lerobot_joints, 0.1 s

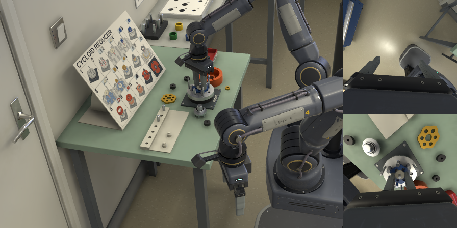R joints 5 29 17 97 -31 63 -33, 471 -191 63, 0 0 -100, 86 -51 0, 26. L joints 7 -21 -27 104 -26 84 -4, 202 461 200, 0 0 -100, 47 -88 0, 110. Torso joints 405. Base. Camera -10 1367 1186, 29 -74 -61, -95 -30 -9
{"right_j1.pos": 4.9, "right_j2.pos": 28.8, "right_j3.pos": 16.6, "right_j4.pos": 97.2, "right_j5.pos": -31.5, "right_j6.pos": 62.6, "right_j7.pos": -32.6, "right_grip.pos": 23, "left_j1.pos": 6.5, "left_j2.pos": -21.4, "left_j3.pos": -26.6, "left_j4.pos": 104.5, "left_j5.pos": -26.1, "left_j6.pos": 83.9, "left_j7.pos": -3.9, "left_grip.pos": 100, "t1.pos": 405.0, "forward.pos": 0.0, "left.pos": 0.0, "turn_left.pos": 0.0}

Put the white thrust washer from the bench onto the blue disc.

{"right_j1.pos": 4.9, "right_j2.pos": 28.8, "right_j3.pos": 16.5, "right_j4.pos": 97.3, "right_j5.pos": -31.5, "right_j6.pos": 62.6, "right_j7.pos": -32.7, "right_grip.pos": 32, "left_j1.pos": 6.5, "left_j2.pos": -21.3, "left_j3.pos": -26.6, "left_j4.pos": 104.5, "left_j5.pos": -26.1, "left_j6.pos": 83.9, "left_j7.pos": -3.8, "left_grip.pos": 100, "t1.pos": 404.9, "forward.pos": 0.1, "left.pos": 0.0, "turn_left.pos": 0.0}
